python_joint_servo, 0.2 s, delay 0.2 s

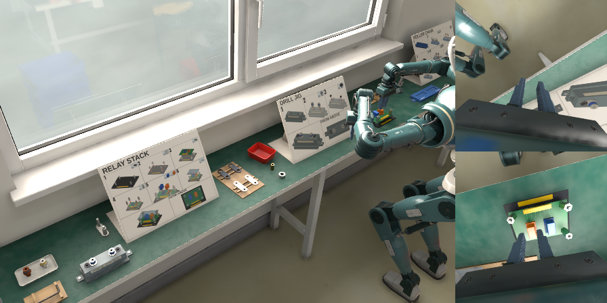R joints 85 28 -86 97 -94 92 -113, 460 -85 69, 1 0 -100, -3 100 0, 24. L joints 114 84 -103 134 99 -96 4, 304 320 130, 0 0 -100, 72 69 0, 24. Torso joints 273. Base. Camera -602 1675 1229, 64 -46 -61, -58 -81 0
right.servo_j([1.485, 0.491, -1.495, 1.699, -1.648, 1.614, -1.965])
right.gripper.move(0.024)
left.servo_j([1.991, 1.474, -1.806, 2.340, 1.730, -1.673, 0.064])
left.gripper.move(0.024)
torso.move(0.273)
base.move(0.000, 0.000, 0.000)

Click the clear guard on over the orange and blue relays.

right.servo_j([1.519, 0.595, -1.459, 1.592, -1.621, 1.655, -1.741])
right.gripper.move(0.075)
